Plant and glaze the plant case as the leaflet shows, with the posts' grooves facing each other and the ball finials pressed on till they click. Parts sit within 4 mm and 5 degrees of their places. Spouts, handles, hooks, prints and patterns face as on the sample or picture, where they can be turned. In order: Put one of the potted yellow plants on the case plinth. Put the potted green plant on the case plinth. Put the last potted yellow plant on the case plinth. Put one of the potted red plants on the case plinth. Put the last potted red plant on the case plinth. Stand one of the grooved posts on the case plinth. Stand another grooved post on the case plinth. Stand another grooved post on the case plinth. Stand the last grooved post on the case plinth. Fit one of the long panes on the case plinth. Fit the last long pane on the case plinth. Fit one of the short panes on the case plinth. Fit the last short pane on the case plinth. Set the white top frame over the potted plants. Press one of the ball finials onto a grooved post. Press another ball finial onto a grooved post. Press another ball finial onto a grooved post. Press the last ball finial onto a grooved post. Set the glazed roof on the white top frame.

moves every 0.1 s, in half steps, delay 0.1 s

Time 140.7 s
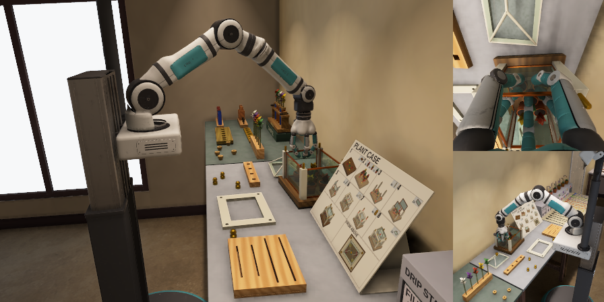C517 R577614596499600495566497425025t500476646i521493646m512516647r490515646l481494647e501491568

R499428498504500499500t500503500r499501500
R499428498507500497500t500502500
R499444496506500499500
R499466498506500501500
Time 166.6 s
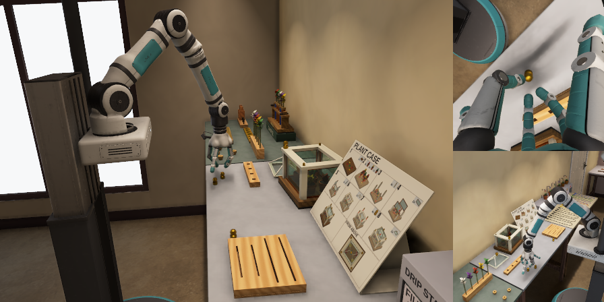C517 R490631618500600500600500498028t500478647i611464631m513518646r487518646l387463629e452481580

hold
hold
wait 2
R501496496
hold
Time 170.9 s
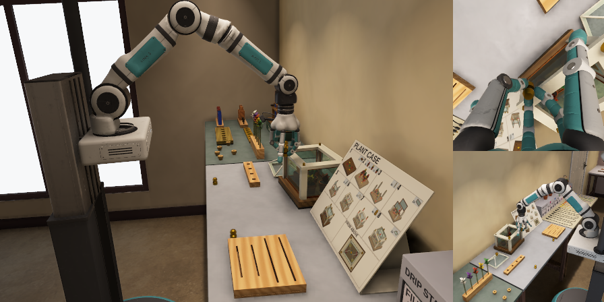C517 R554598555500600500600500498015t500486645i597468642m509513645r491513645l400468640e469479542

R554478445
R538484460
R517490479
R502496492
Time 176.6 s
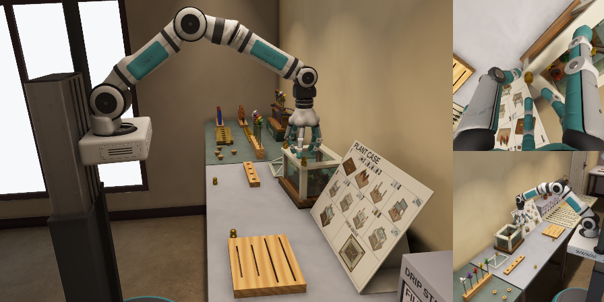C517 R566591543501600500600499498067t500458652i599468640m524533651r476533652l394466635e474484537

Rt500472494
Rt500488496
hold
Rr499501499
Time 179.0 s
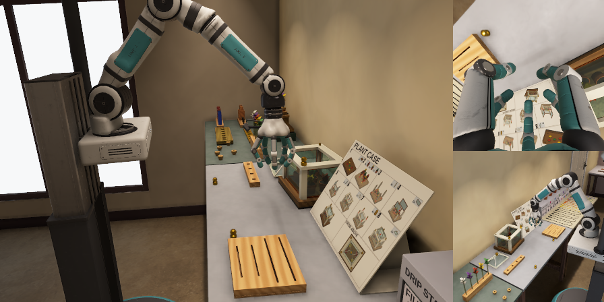C517 R537596520501599489599500517063t500454647i533489647m521529647r479529647l465489647e458468530

R467526474496494499500t500511500i494502500m496495500r504495500
R467526474496494499500t500511499i494502499m496495499r504495499l506502499
R465526475496494501500t500511499r503496499l504501499
R465528475498494501500t500509500i499500499m499499499r501499499l502500499
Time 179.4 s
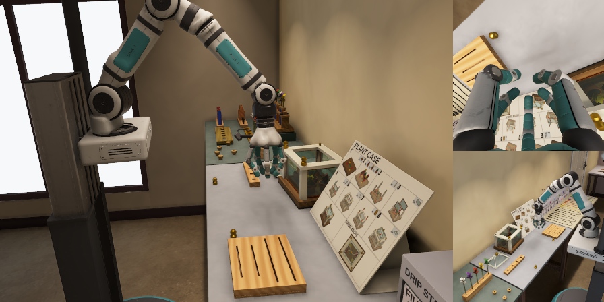C517 R530602515502599486598501521040t500467647i524493647m515521647r485521647l476492647e457467529

R465528475498494501500t500508496i486504493m491488493r509488493l515505493
R465526473496494501500t500499500i499500500m499499500r500499500l501500500
R467526476496494501500t500501501r499501501
R467526476496494501500t500504499i496501498m498496498r502496498l504501498
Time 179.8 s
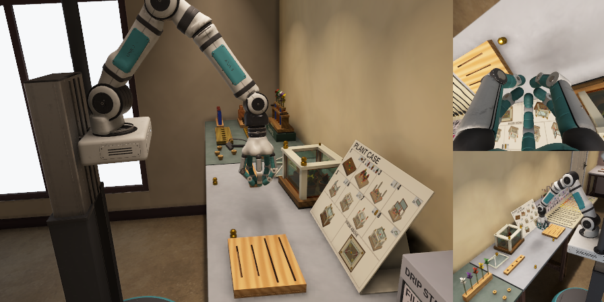C517 R523608510502599484597503526021t500477644i515495643m509513643r491513643l485495643e457467527

R465528473496494501500t500519490i477507484m486480484r515480484l524508484
R465528475496494499500t500500501i503499502m502502502r499502502l497499502
R467526476496494499500t500498502i503500502m501502502r499502502l498500502
R467526476496494501500t500493505i513497507m507510506r493510506l487497506
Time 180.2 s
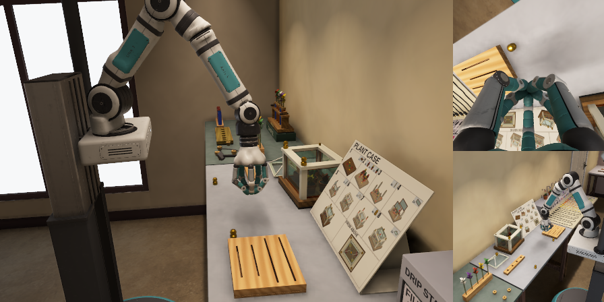C517 R515614505502598481595504530008t500485642i508496640m506508641r494508641l492496640e458468525

R467528476496494501500
R467530476498494501500
R467530476498494501500
R469530476496494501500i501500500l499500501
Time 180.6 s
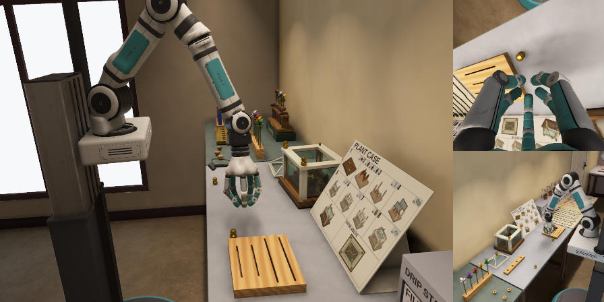C517 R509621499502598479594505534027t500478646i520493646m512517646r488517646l480493646e459470522

R470528479496496501500
R473524482496496501500
R475522484
R480516487498498500500
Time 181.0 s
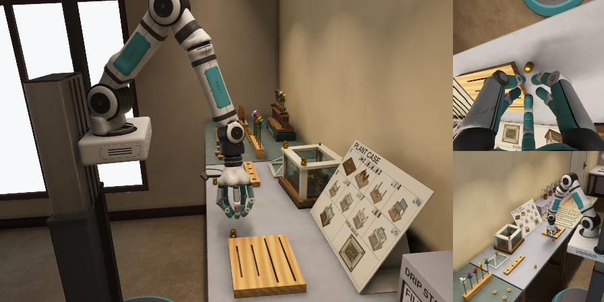C517 R503627495502597476592507538028t500478647i521493646m513518646r487518646l479493647e462473519

R488510489498498500500
R491506494500498500500
hold
hold
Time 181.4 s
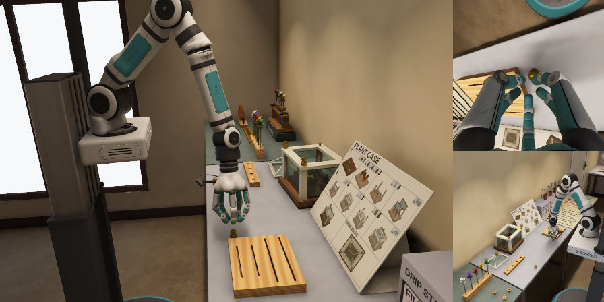C517 R500630493502597475592508539028t500478647i521493646m513518646r487518646l479493647e463474517

hold
R498508500
R500526500
R500540500
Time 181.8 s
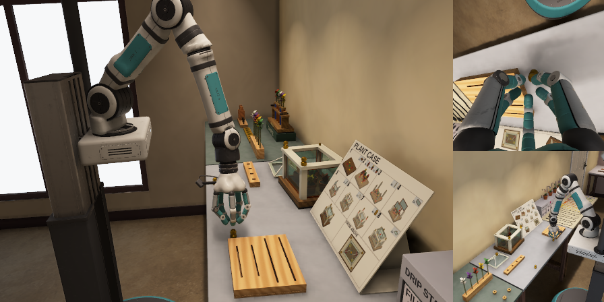C517 R500632493502597476592508539028t500478647i521493646m513518646r487518646l479493647e464475517

R500548500
R498544500
R498534501
R498520500t500504500i497501500m498498500r502497500l504501500
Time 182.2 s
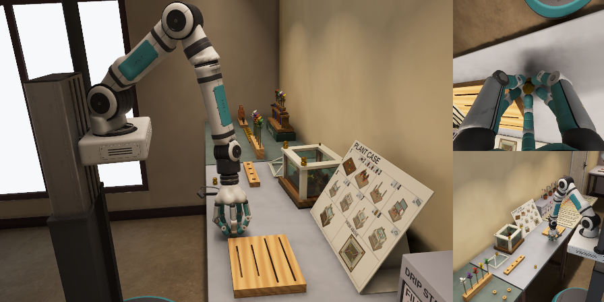C517 R500641493502597476592508539028t500478647i521493646m513518646r487518646l479493647e470482515

Rt500505500i496501500m497496500r503496500l505502500
Rt500505500r503496500l505502500
Rt500505500i496502500m497496500r503496500l506502500
Rt500505500i496502500m497496500r503496500l506502500
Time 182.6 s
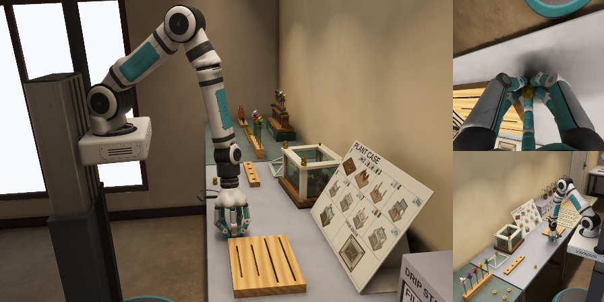C517 R500643493502597476592508539020t500483647i518494646m511515647r489515647l483495647e472484515

Rt500500499i495502500m500500499r500499500l501500499
Rt500506496i493502496m495493495r505493495l509503494
Rt500516490i480506486m487482486r513481485l523507484
Rt500524484i469510475m481473476r520472475l533511474
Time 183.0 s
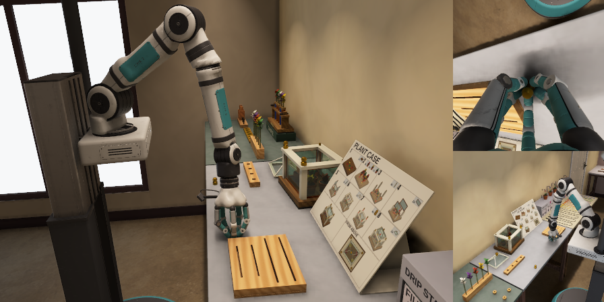C517 R500643493502597476592508539018t500484647i516495647m510514646r490514647l484495647e472484515

Rt500525483i468510473m480472473r521471472l534511472
R500484500r520472473
R501458502500498500500i469510474m480472474
R512434509500492502500
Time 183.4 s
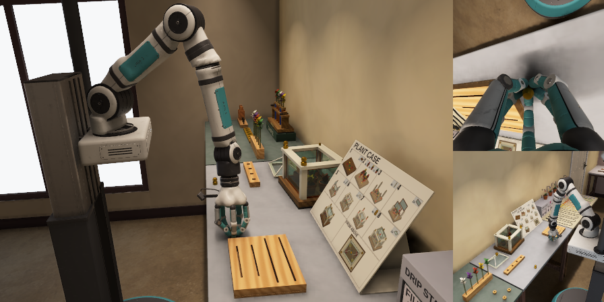C517 R500641493502597476592508539014t500486646i514495645m509513646r491513646l486495646e471483515

R533418518501484502500
R553418529503476503500
R568432536505468503500
R575446540505464503500
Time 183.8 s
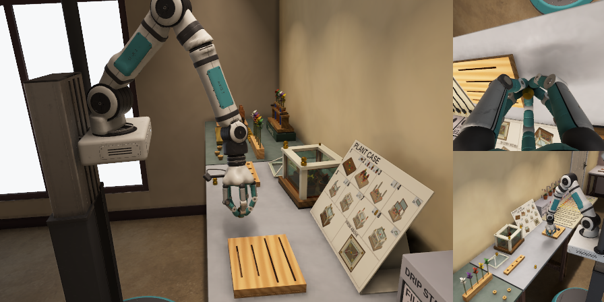C517 R509625497504597477585508552014t500486646i514495645m509513646r491513646l486495646e463473520

R577454540506464501500
R577456540504464501500
R577458540504462501500
R577458540504462501500
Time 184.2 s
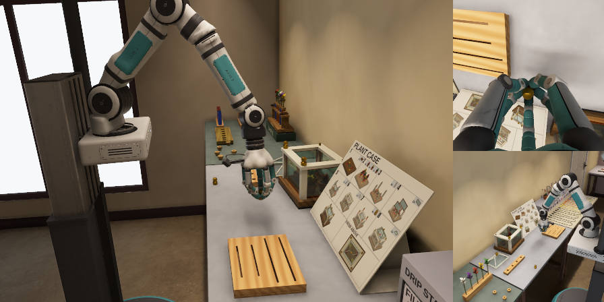C517 R526615507508598482568508573014t500486646i514495645m509513646r491513646l486495646e461471525

R575460540504462501500
R575460540504464501500
R575460540502464500500
R577458540502462499500
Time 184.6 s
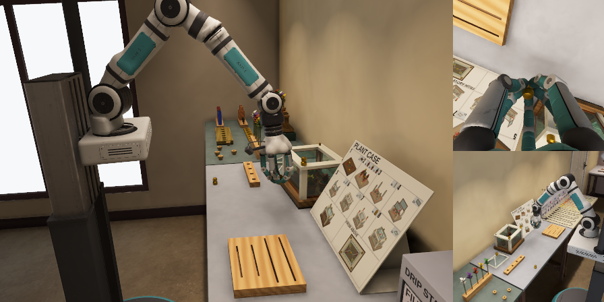C517 R543607516511599487546507589014t500486646i514495645m509513646r491513646l486495646e463472528

R577458540502462499500
R575458540502464499500
R575460540503464497500
R575462540501464496500
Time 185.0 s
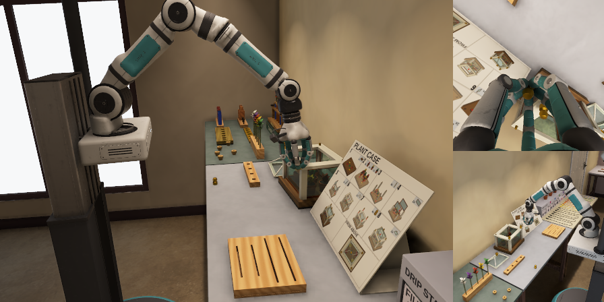C517 R560598525514599492519505598014t500486646i514495645m509513646r491513646l486495646e467476531

R577464540501464496500
R576468542501464496500
R575474540501464496500
R575478538499462494500
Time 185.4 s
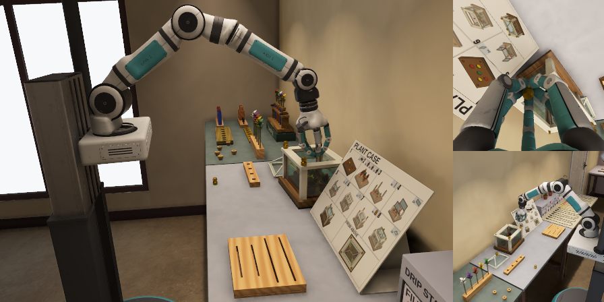C517 R577591534518598497493505600014t500486646i514495645m509513646r491513646l486495646e473483534

R575480538499462494500
R575488540499464494500
R575502540499466494500
R564518533499470494500
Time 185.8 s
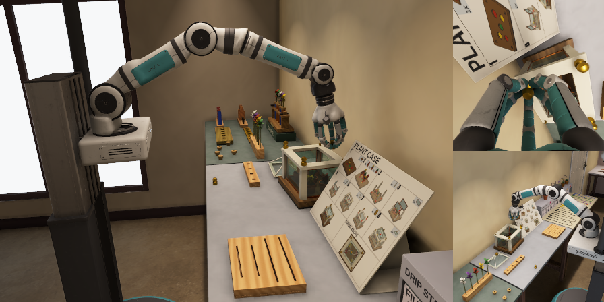C517 R594588543521598502466506594014t500486646i514495645m509513646r491513646l486495646e481495536

R546528523499478494500
R524522512499488496500
R507508504
R500498500500498498500
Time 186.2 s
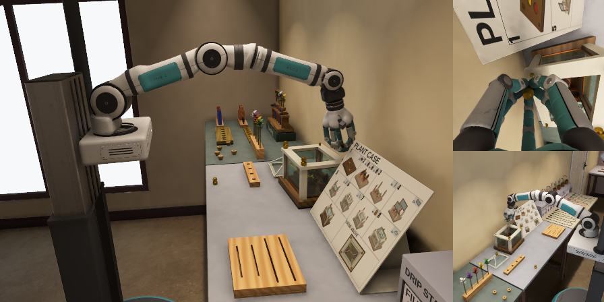C517 R603594548523597504453508588014t500486646i514495645m509513646r491513646l486495646e488509538

hold
hold
R499506498
R501520496
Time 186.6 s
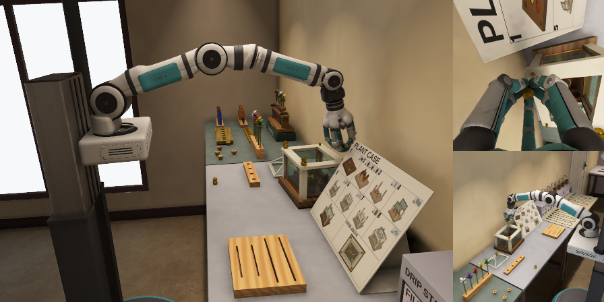C517 R603594548524597504452508588014t500486646i514495645m509513646r491513646l486495646e488510538

R501530494
R501530494
R499522498
R498516500
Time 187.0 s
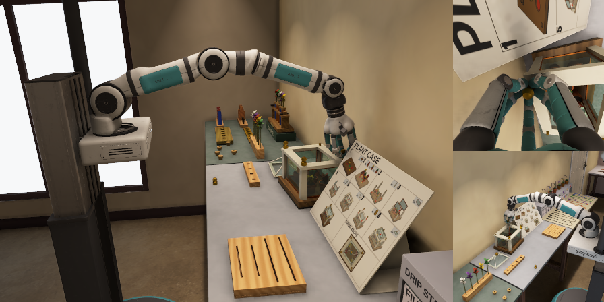C517 R604600547524597504453508588014t500486646i514495645m509513646r491513646l486495646e489514538

R498512500
hold
hold
hold
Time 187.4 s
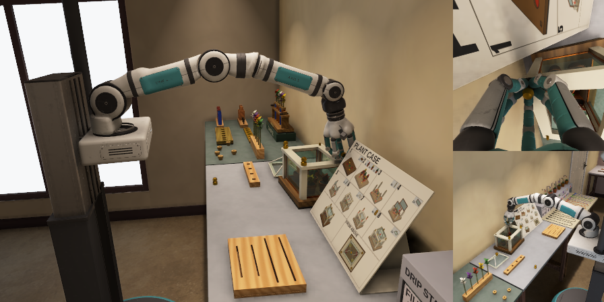C517 R604602548524597504453508588014t500486646i514495645m509513646r491513646l486495646e490515538

R496508499t500532474i460514460m475464459r526464458l542514457
R496522499t500534471i458514456m474463455r527463454l544515453
R494530499i458514455m473463454r527462453l544515452
R494538499
R494540499
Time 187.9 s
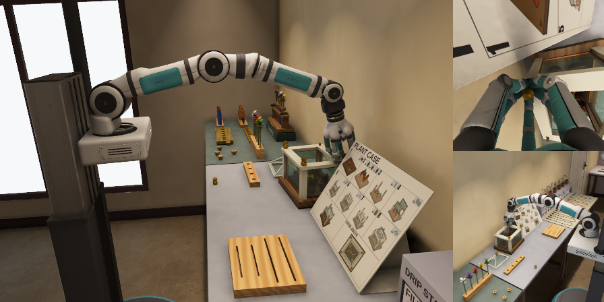C517 R604603548525597504453508588014t500487645i513495644m509513645r492513646l487495646e490516538

R496538499
hold
hold
hold
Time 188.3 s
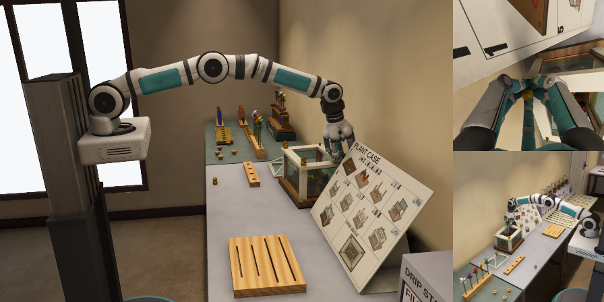C517 R603603547525597504453509588013t500487645i513495644m508513645r491513646l487495646e490517538

R496528499
R496518499
R497508497
R497502497t500527480i466512470m479469469r523468468l537513467
R496500499t500510495i486505492m492487492r509487492l515505492
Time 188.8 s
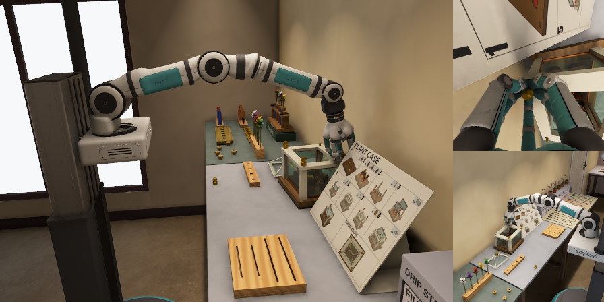C517 R603603547524597504452508588014t500487645i513495644m508513645r491513646l487495646e490516538

R494500499t500499500i499500500m500499500r500499500l501500500
Ri501500500m500500499r500500499l500500499
Rt500500499m500500499r500500499l500500499
Rt500500499i500500499m500500499r500500499
